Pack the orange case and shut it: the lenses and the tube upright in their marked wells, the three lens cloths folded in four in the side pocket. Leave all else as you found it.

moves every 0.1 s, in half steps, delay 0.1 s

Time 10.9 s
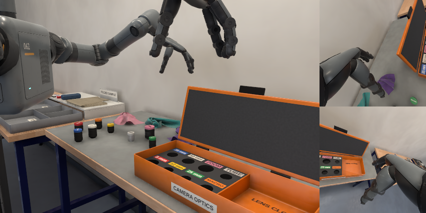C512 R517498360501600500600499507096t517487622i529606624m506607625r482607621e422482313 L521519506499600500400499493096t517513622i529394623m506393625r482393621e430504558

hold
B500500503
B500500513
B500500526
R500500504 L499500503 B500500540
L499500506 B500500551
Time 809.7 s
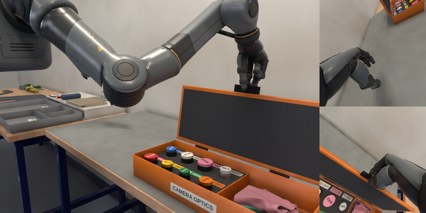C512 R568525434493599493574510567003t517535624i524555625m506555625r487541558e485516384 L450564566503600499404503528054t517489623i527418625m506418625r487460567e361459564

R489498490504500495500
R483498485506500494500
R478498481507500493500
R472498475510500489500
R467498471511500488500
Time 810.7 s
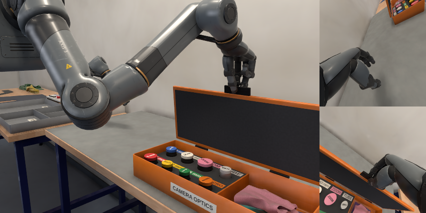C512 R556524423511599509573486566003t517535624i524555625m506555625r487541558e462528375 L450564566503600499404503528054t517489623i527418625m506418625r487460567e361459564

R467510471513500487500
R467512471513500487500
R467514471511500488500
R468516473511500488500
R468516473513500487500
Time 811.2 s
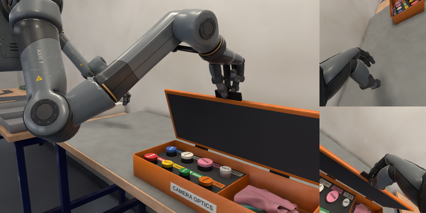C512 R547527415523595520571469564003t516535624i524555625m506555625r487541558e444534374 L450564566503600499404503528054t517489623i527418625m506418625r487460567e361459564

R468518473513500487500
R469520474513500487500
R469522474511500488500
R472524475511500488500e437498502
R477522479511500491500e445492492
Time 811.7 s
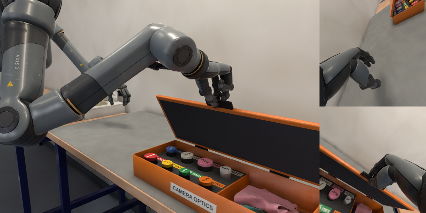C512 R539532408535589531566454560003t516535624i524555625m506555625r487541558e426536375 L450564566503600499404503528054t517489623i527418625m506418625r487460567e361459564

R479518482509500492500e455490489
R485514488507500493500e466490488
R490510492504500495500m500498500r500501500e476490489
R495506496e487492491
hold
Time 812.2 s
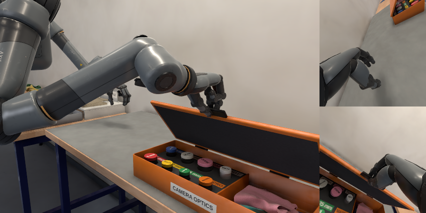C512 R535535404541584536562446556004t516535624i524555625m506555625r487542558e418533373 L450564566503600499404503528054t517489623i527418625m506418625r487460567e361459564

hold
hold
R497504499502500499500e492496495
R492508495505500497500e484492489
R489514490506500494500e476488489
R486516490506500494500e473488491
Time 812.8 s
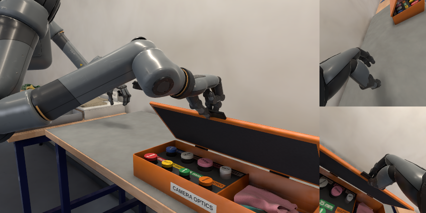C512 R535536404542583537562444556004t516535624i524555625m506555626r487542558e416532371 L450564566503600499404503528054t517489623i527418625m506418625r487460567e361459564

R483522485509500492500e466484488
R480526484510500489500e464480488
R479528482510500489500e465480489
R480530484510500489500e471484492
R483530485510500489500e477490498
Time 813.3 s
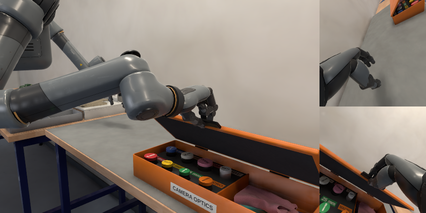C512 R530542399549575544556434550004t516535624i524555625m506555626r487542558e406527368 L450564566503600499404503528054t517489623i527418625m506418625r487460567e361459564

R483532485510500489500e482494502
R484534486511500491500e486496504
R485534488511500491500e490500506
R486534490510500489500e495502508
R486534490511498488500e498504508
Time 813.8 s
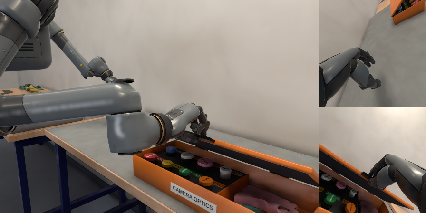C512 R525550395557565551548424543004t516534624i524555625m506555626r487542558e402526370 L450564566503600499404503528054t517489623i527418625m506418625r487460567e361459564

R487534491510498489500e503506508
R490534492510500489500e505508508
R488536493510500489500e509514518
R490538495510500489500e513520525
R492538495511498488500
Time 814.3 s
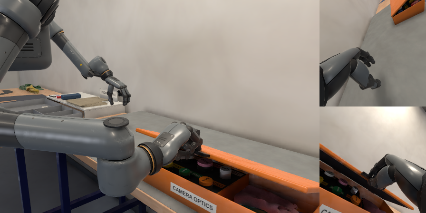C512 R522559392564553556539415536004t516534624i524555625m506555626r487542558e403529374 L450564566503600499404503528054t517489623i527418625m506418625r487460567e361459564

R493536497511498491500t502508497i500498499m500497498
R494532499509498492500
R496528500507500493500
R498520501506500494500
R498514501
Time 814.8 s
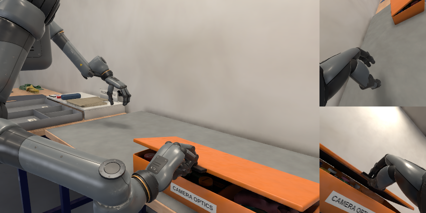C512 R521567391568542560532409528004t516534623i524554624m506554625r487542558e408534379 L450564566503600499404503528054t517489623i527418625m506418625r487460567e361459564

R499506503502498499500
hold
R500500504
hold
hold
R500502504
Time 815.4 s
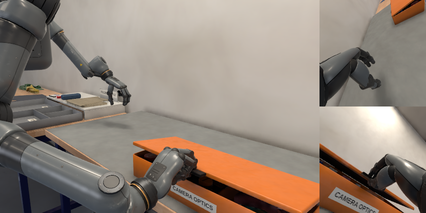C512 R520569390568540561530408527004t516534623i524554624m506554625r487542558e409534379 L450564566503600499404503528054t517489623i527418625m506418625r487460567e361459564

R499504503502498499500
R499508503502498496500
R497512502502500496500
R496516500502500496500t503509498i500499500m500499500
R496520500504498495500
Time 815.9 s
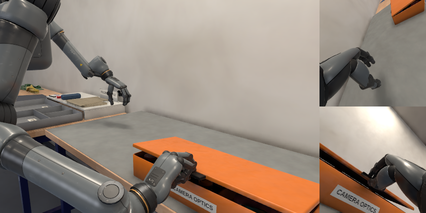C512 R520571390570537562527407525004t516534623i524555625m506555625r487542558e411535381 L450564566503600499404503528054t517489623i527418625m506418625r487460567e361459564

R496520500506498494500
R497520502507498496500
R497518502505498497500
R497514502502500496500
R498512504501500497500i500497499m500496499
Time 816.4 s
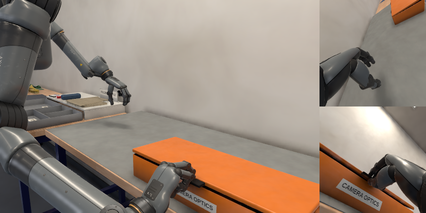C512 R519576389571530563522405520004t517535623i524556625m506556626r487542558e416537382 L450564566503600499404503528054t517489623i527418625m506418625r487460567e361459564

R498510504502498499500
hold
R499502503
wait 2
R499504503
R499506503500498500500
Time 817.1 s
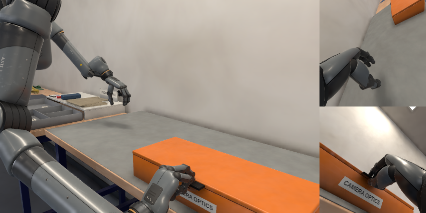C512 R519577390572528564521404519004t517535624i524555625m506555626r487542558e418538382 L450564566503600499404503528054t517489623i527418625m506418625r487460567e361459564

R499508503502498499500
R499510503
R499508503501500502500
hold
hold
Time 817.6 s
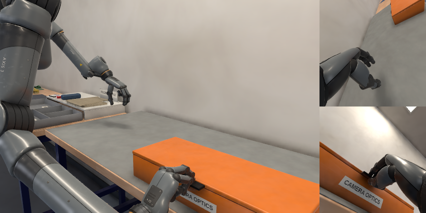C512 R519577389572526564519403518004t517536623i524557625m506557626r487542558e419538383 L450564566503600499404503528054t517489623i527418625m506418625r487460567e361459564

R499508503
R499510503t501505498i500495498m500494497
hold
R500512504
hold
hold
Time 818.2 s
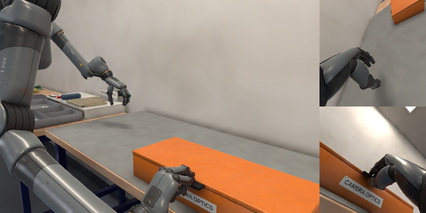C512 R519578389572525564519403517004t517537623i524558625m506558626r487542558e420538383 L450564566503600499404503528054t517489623i527418625m506418625r487460567e361459564

R499508503t500503500i500496499m500495498
Rt500501500i500498500m500498500
R499506503t500499500i500501500m500501500
R499504503m500501500
Rt500498499i500501499m500501499
R501500502t500497500i500502500m500502500
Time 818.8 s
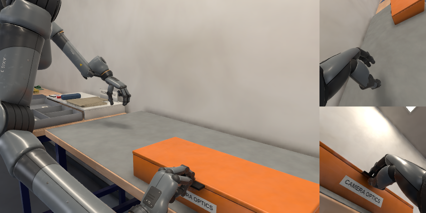C512 R519578389572526564519403518008t517536623i525560626m506561627r487542558e419538383 L450564566503600499404503528054t517489623i527418625m506418625r487460567e361459564

Rt500493500i501506499m500506499r500500501
R500498500t500487501i501512499m500513498r500499505
R500496500i501510499m500513498r500499505
R499496498t500493501i501506500m500506499r500499505
Ri500501500m500500501r500499504
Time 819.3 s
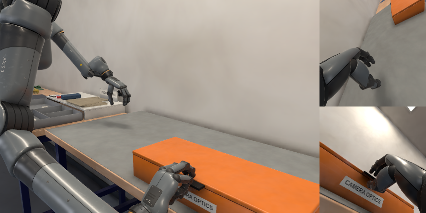C512 R519578390572527564520404518032t517524623i526571624m506573624r487541563e418538383 L450564566503600499404503528054t517489623i527418625m506418625r487460567e361459564

Rm500498500
Ri500499500
Rr500500501
Rt500497500i500502500m500502500
R495498496t500492500i501508500m500508500
R489498490498500501500t500486500i501513500m500513500
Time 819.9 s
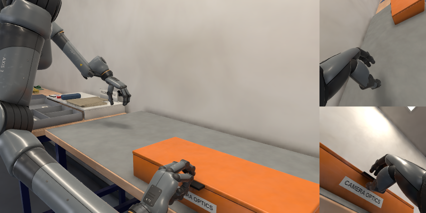C512 R519577389572527564520404518037t517520624i526574625m506574624r487540566e418538383 L450564566503600499404503528054t517489623i527418625m506418625r487460567e361459564

R482498483497500502500t500483500i502516500m500516500e484492486
R477496479498500504500t500488500
R473486477494500506500
R472476478492500510500
R475466483488500515500
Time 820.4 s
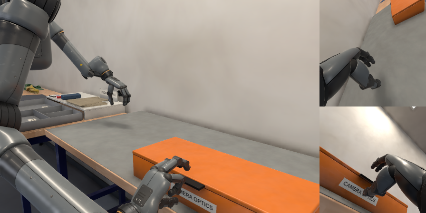C512 R512575384570534563525406523069t517504624i527590625m506590624r487540566e410535379 L450564566503600499404503528054t517489623i527418625m506418625r487460567e361459564

R482456490485500517500
R488448496483500518500
R489448498483500518500
R493448500483500518500e452456469
R495448503483500518500
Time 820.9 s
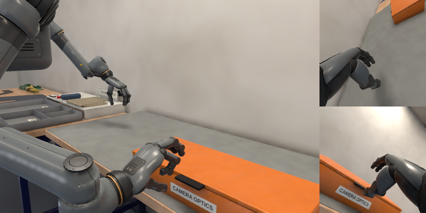C512 R509562383562554556540416536070t517504624i527590625m506590624r487540566e395525374 L450564566503600499404503528054t517489623i527418625m506418625r487460567e361459564

R497446507483500518500
R498450508483500518500
R499456510486500516500
R500462507487500513500
R500472504490500511500
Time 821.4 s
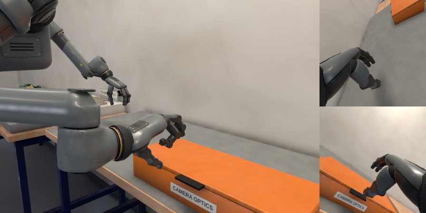C512 R508551385552571547553430548070t517504624i527590625m506590624r487540566e388513365 L450564566503600499404503528054t517489623i527418625m506418625r487460567e361459564

R501480502494500506500
R501490502
R500498500498500501500
hold
hold
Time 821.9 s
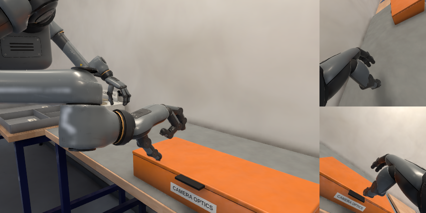C512 R508548385550575544555433550070t517504624i527590625m506590624r487540566e387510362 L450564566503600499404503528054t517489623i527418625m506418625r487460567e361459564

R500500500
hold
hold
hold
hold
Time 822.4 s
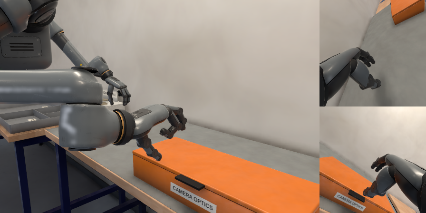C512 R508548385550575544555433550070t517504624i527590625m506590624r487540566e387510362 L450564566503600499404503528054t517489623i527418625m506418625r487460567e361459564

hold
hold
hold
hold
hold
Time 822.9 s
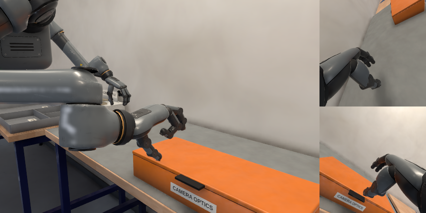C512 R508548385550575544555433550070t517504624i527590625m506590624r487540566e387510362 L450564566503600499404503528054t517489623i527418625m506418625r487460567e361459564

done
